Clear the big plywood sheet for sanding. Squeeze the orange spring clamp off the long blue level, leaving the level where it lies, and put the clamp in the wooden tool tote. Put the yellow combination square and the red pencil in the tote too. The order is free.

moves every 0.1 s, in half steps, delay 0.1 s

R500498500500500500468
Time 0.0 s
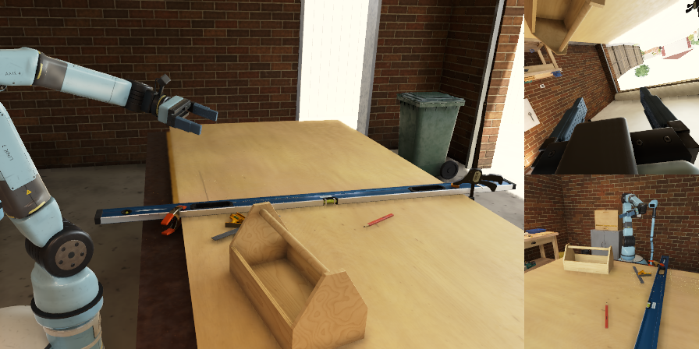C521 R463575550592526472533485593094e341531483

R500502503504502501500
R501508508512504501500
R501520518523510500500
R503532530536514499500
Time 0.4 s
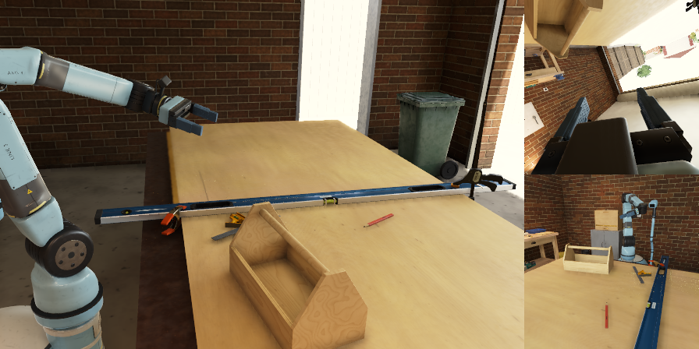C521 R463578551591528471536477590075e343531486

R506544539547518500500
R506552545554524501500
R507558550560528500500
R506558552560528500500
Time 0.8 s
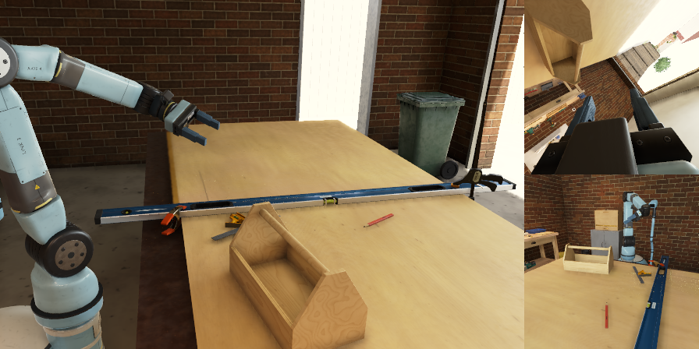C521 R465590562586542469551442563062e351528496

R506556552558530499500
R506558552557534500500
R506558552556536499500
R506556552556536499500
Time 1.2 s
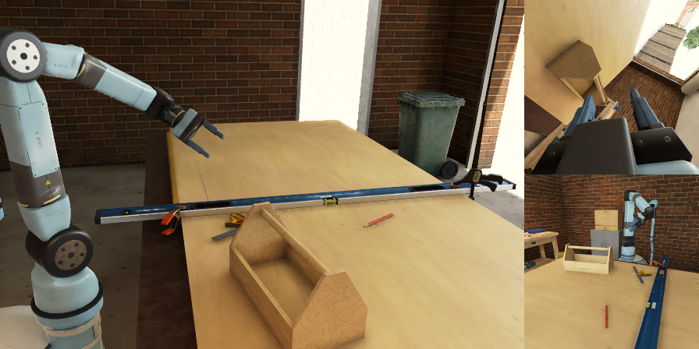C521 R466602572579553469560424525062e361526507

R507558550553538499500
R506556549551542498500
R505556551551544498500
R505556551548544499500
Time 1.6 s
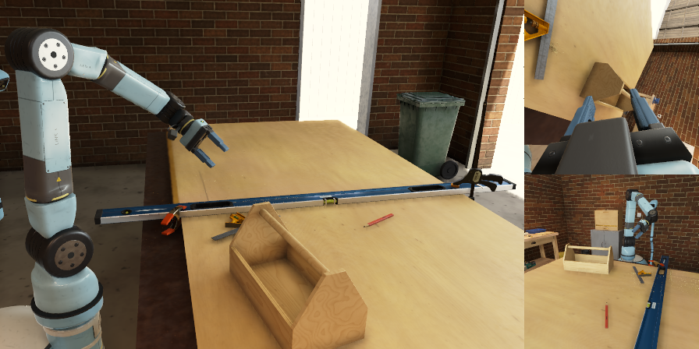C521 R468616584569565468558424470062e372527519

R506556552547546498500
R506556552546548499500
R505554551544550498500
R505554551541550498500
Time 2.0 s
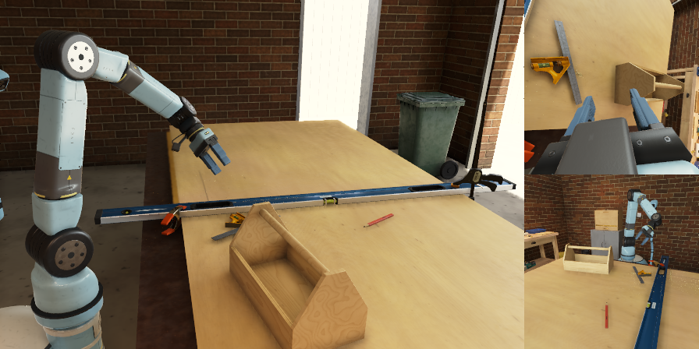C521 R469627594559574468542438434062e383529531

R505554551540552497500
R506554549540554497500
R505554551537556498500
R505554551534556498500
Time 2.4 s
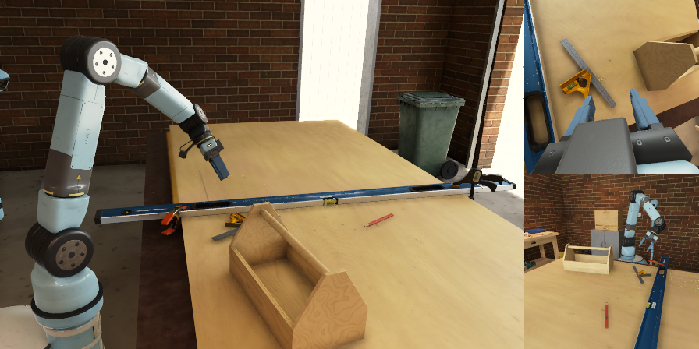C521 R470639605548582469508461408062e392533542

R505554551532556497500
R506554549531558496500
R505554551530560497500
R503552550527560498500
